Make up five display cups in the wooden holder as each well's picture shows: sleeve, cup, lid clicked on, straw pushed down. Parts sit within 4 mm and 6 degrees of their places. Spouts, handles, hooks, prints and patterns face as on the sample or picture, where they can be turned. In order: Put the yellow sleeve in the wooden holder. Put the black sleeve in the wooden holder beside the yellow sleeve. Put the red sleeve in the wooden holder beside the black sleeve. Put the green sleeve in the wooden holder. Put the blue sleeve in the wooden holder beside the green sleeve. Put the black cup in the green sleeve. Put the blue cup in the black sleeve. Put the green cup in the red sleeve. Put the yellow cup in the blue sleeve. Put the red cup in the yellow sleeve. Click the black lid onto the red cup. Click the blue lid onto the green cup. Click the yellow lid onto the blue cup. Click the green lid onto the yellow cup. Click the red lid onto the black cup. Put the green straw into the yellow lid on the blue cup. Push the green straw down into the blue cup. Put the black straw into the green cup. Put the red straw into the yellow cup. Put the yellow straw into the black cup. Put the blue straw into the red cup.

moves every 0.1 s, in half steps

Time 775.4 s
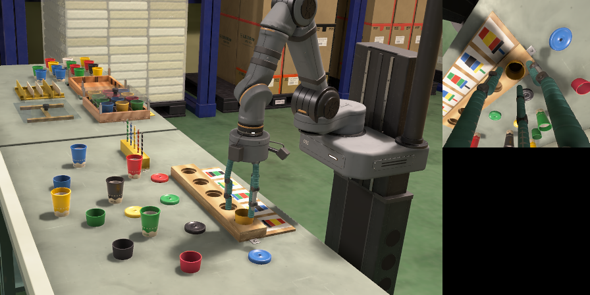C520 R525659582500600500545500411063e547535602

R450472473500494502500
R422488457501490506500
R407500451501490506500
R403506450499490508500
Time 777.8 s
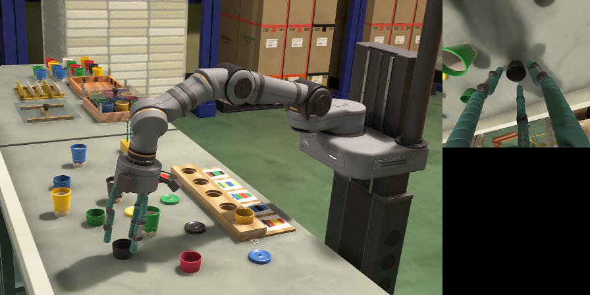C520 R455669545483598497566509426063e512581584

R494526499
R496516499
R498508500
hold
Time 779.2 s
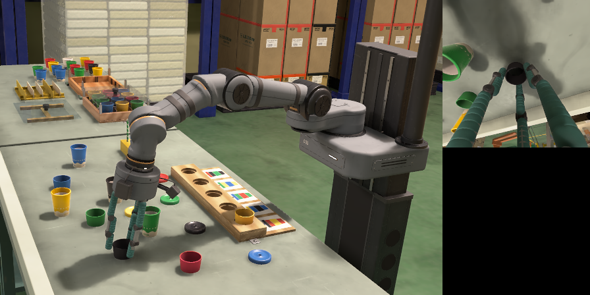C520 R454672545483598496566509426049e511585584

R500468500500502500500
R505440505500510500500
R514420513500520500500
R533422530500528500500
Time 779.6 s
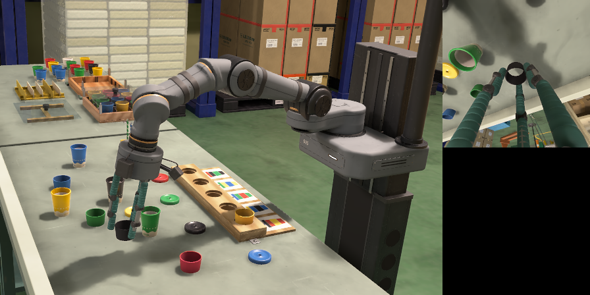C520 R456658547482598498558509419049e513576585

R550438548500532500500
R566460561500532498500
R575484569502532498500
R578500573502534498500
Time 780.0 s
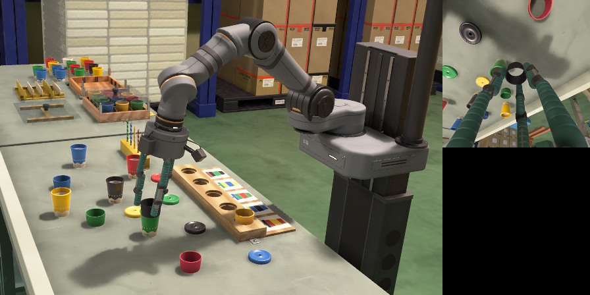C520 R470651560482598502537508407048e524554591

R580506574502534498500
R582508576502534498500
R580508574502534498500
R578510573500534498500
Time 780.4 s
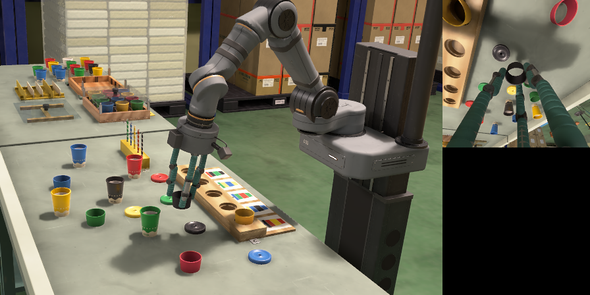C520 R488652576483598506512508401048e535542598

R578510573500534498500e547470521
R578508573503534496500
R579508571502534498500
R577514571502532498500
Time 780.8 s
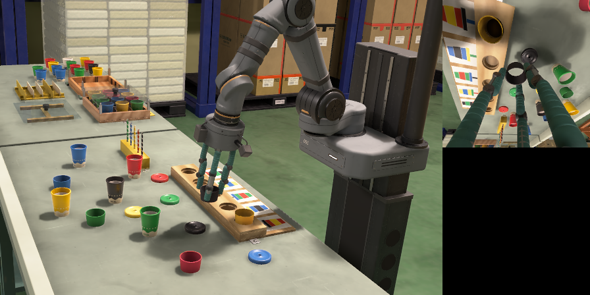C520 R505654592485598510487507401048e546536603

R571522566502530498500
R556528551502526498500
R537530533502520498500
R521528518502512498500
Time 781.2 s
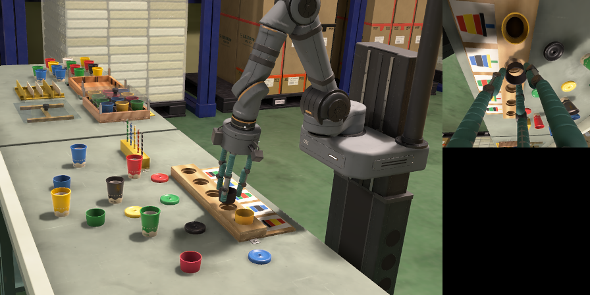C520 R515660602487598512470508405048e549535605

R507520507
R502510502e499508494
R500502500500500500500e505504497
hold
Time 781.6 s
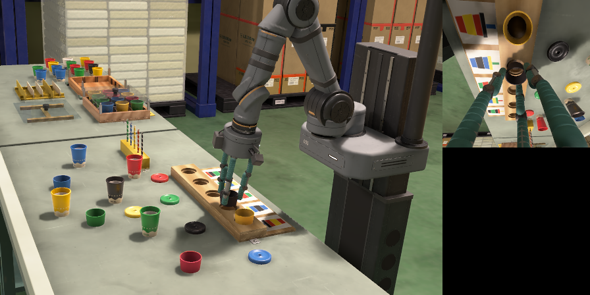C520 R516662603488598513469508405048e548536604

hold
hold
hold
R500508500
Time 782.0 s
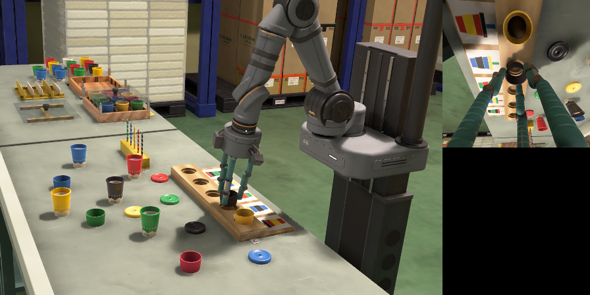C520 R516662603488598513469508405048e548536604

R500516500498500500500
R498518500
R500516500
R500510498e503510492
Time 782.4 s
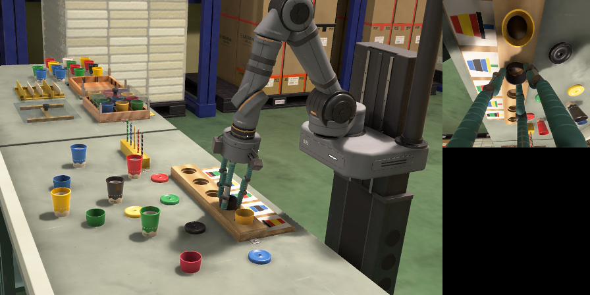C520 R516666603488599512469508405048e546538603

R500506500500500500515
hold
hold
hold
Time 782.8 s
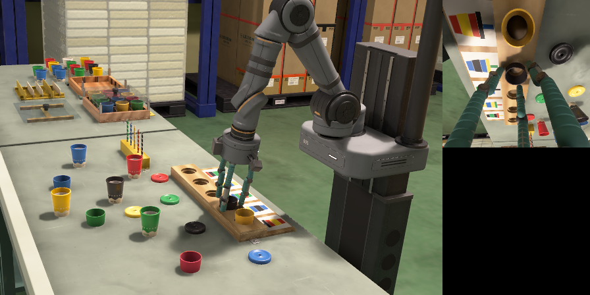C520 R516667603488599512469508405064e546539602

hold
hold
hold
hold
R502486498
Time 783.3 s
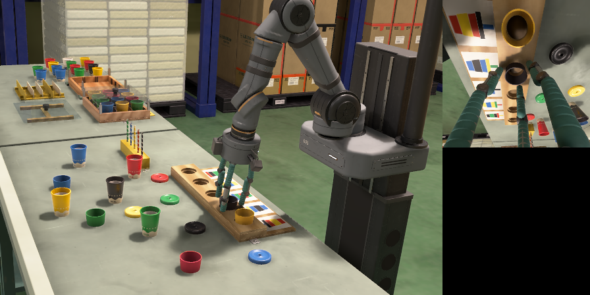C520 R516666603488599512469508405064e546539602

R503468494
R501452482500498500500
R497444463498492498500
R486462432497486495500
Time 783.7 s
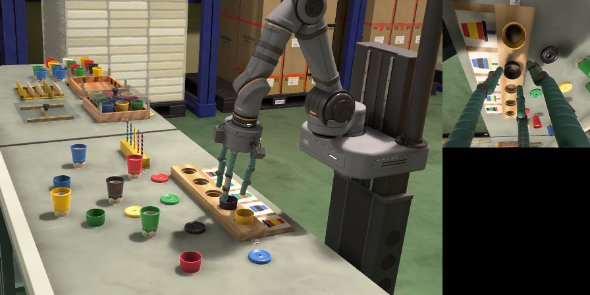C520 R515656597488599511472507404064e553534604

R472484406497484493500
R464504394496482491500
R462514396495480493500
R462516397495480495500
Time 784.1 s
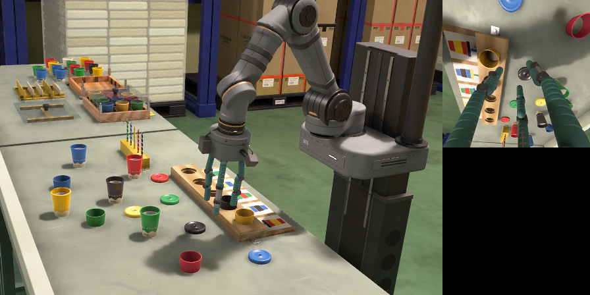C520 R508657574492599508487507401064e547539595

R462516397493482495500
R462516396493482495500
R460516395493480495500
R462518397493480495500
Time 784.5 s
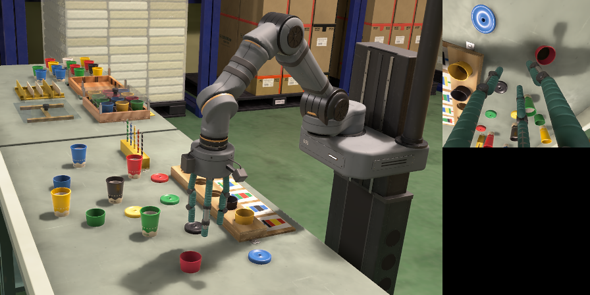C520 R500660552497600504501504400064e538550583

R463520404493482495500
R468522419494486497500
R476522441494488497500
R484518465
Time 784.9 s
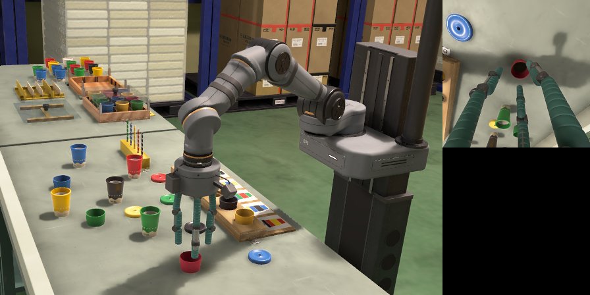C520 R495664536501600501511501401064e531563575

R491512484
R495506495
hold
hold
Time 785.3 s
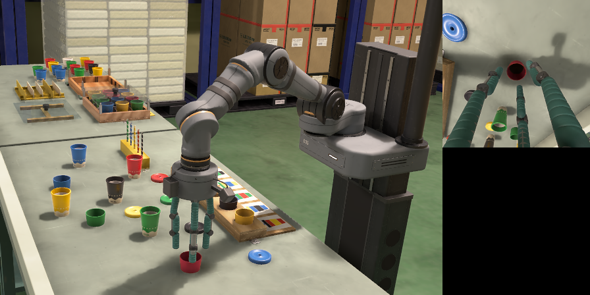C520 R494665535500600500511500401064e530566574

hold
R500514500
R500526500
R498528500
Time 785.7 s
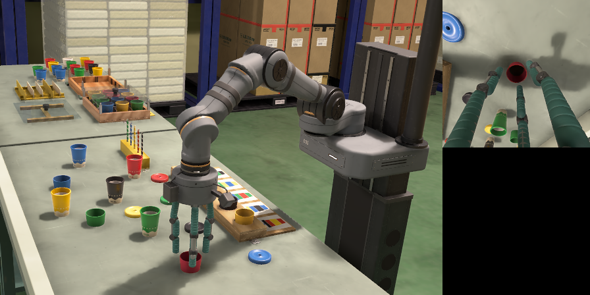C520 R494669535500600500511500401064e530567573

R498524500
R500514500
hold
hold
R500500500500498500484
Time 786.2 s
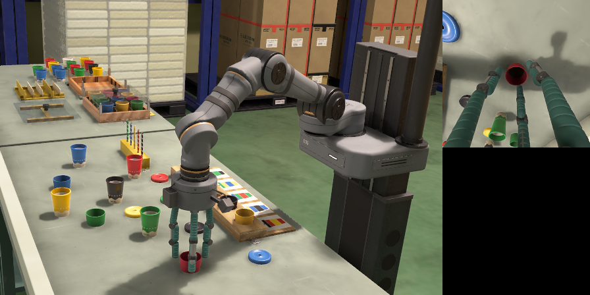C520 R494671535500600500511500401064e529569573

hold
hold
hold
hold
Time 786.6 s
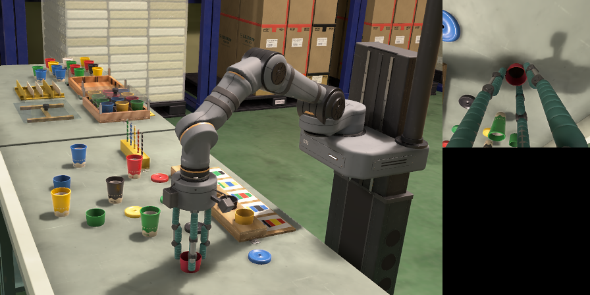C520 R494671535500600500512500401049e529569573

hold
R501496514
R504490533
R509484563
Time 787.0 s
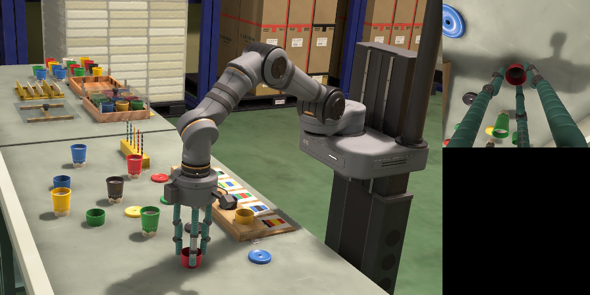C520 R495670540500600500512500401049e529566575

R513478588
R514474602
R515472606e518442558
R515472606e519448560
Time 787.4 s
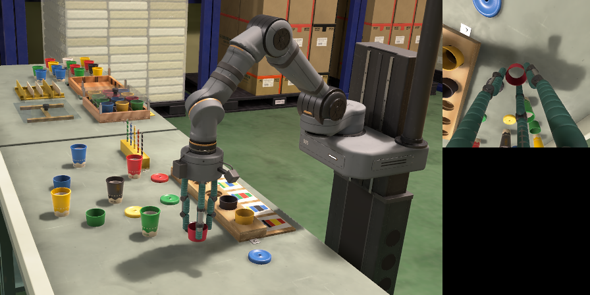C520 R497664562499600499512499401049e532552587

R518474605e515452562
R515474608
R514472610
R515472608
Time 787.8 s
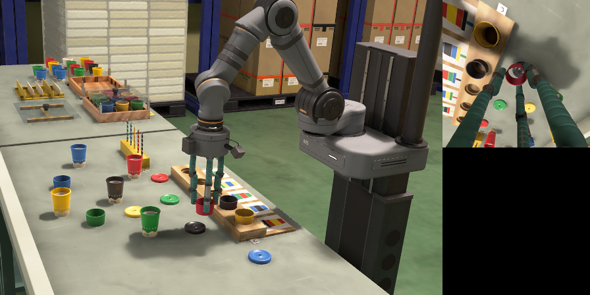C520 R501658585499600499512499401049e536541601

R515474606
R515476606502500498497
R515478608
R515490608
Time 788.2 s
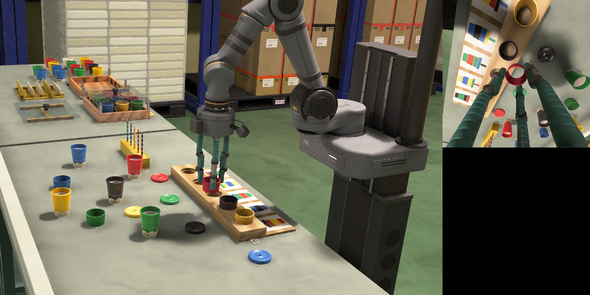C520 R504653609499600499512499401049e541534616

R514506602
R507526572
R503540541
R501536516
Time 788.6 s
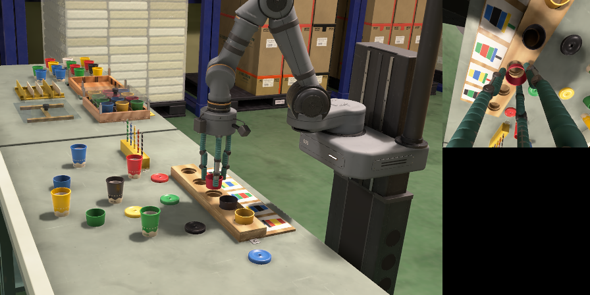C520 R506660622500600499512499401048e537534625

R501522504
R502510500
hold
hold
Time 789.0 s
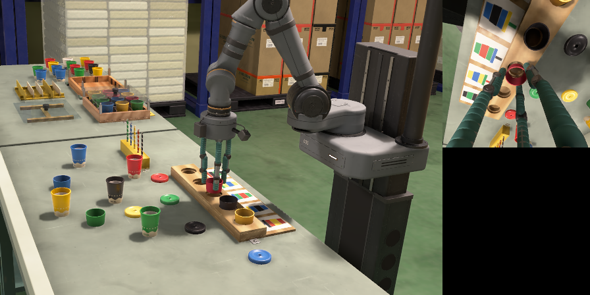C520 R506662623500600500512500401048e534536625

R500508500
R500518502502500498500
R500520502
R500518500
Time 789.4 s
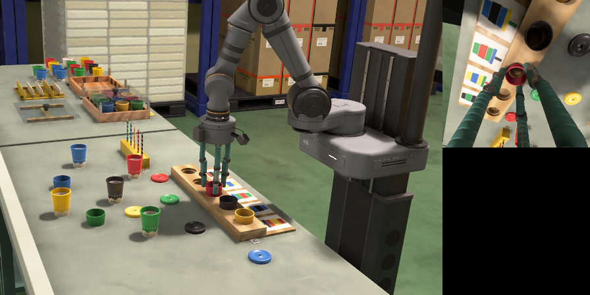C520 R506665623501600501512501401048e531537624

R500512500
R500508500500500500515
hold
hold
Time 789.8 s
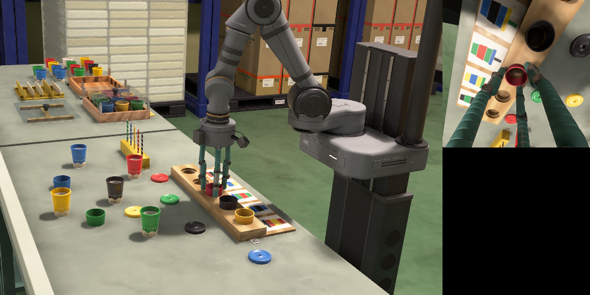C520 R506667623501600501512501401056e529539624

hold
hold
hold
hold
hold
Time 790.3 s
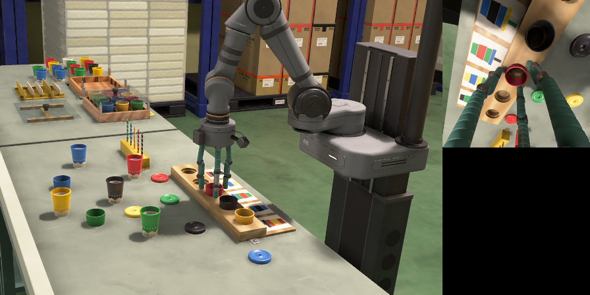C520 R506667623501600501512501401063e529539624

R500486500
R500472500
R494462497500500502500
R483460491500496502500
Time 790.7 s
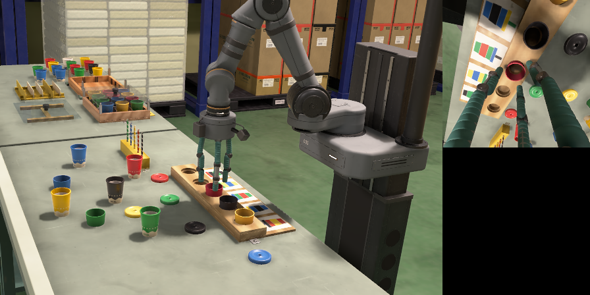C520 R505660622500600501513501401063e534536624

R457470478500490502500
R431484465501484504500
R414496456501480506500
R411504451501478506500
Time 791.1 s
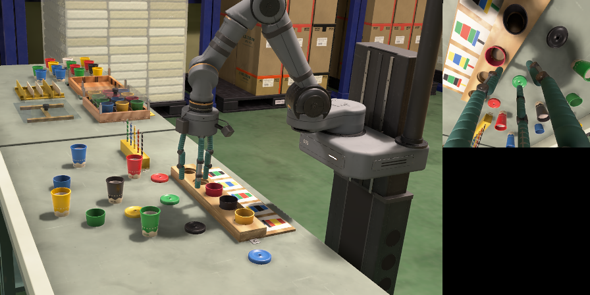C520 R490657614496600501525502403063e532537621

R411506451499478508500
R409508453499478508500
R409508453499478508500
R409508453498478510500
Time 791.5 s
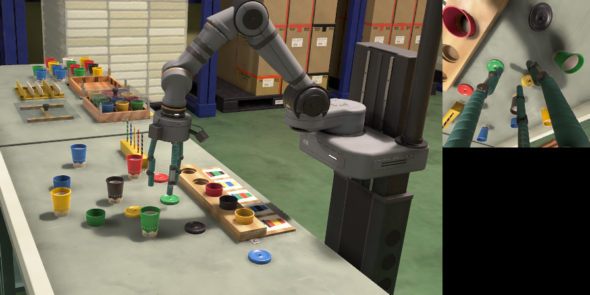C520 R470659604492600500541503409063e520545616

R409508451498478510500
R409508453500478510500
R407508453500478510500
R407508453498478510500
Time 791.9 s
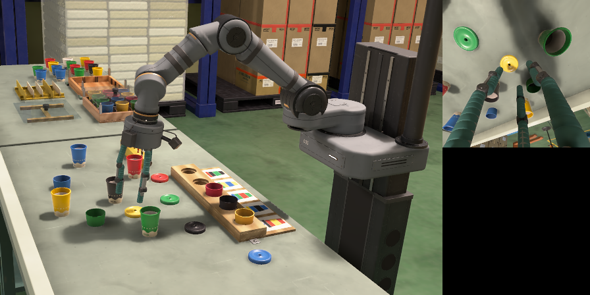C520 R450660593486599499555507417063e510556612

R409510453499480508500
R414512456499480508500
R431514465499484508500
R449514477499488508500
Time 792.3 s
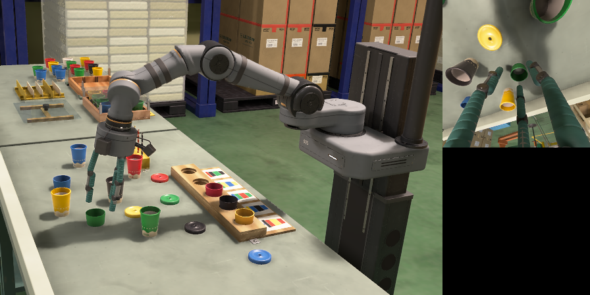C520 R434663585483598497565509425063e500572609

R470512486
R485510493
hold
R496502499
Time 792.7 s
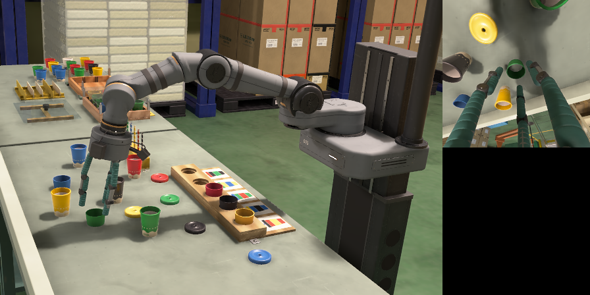C520 R431665583481598496566510426063e498578608

hold
R500500500500498500500
hold
hold
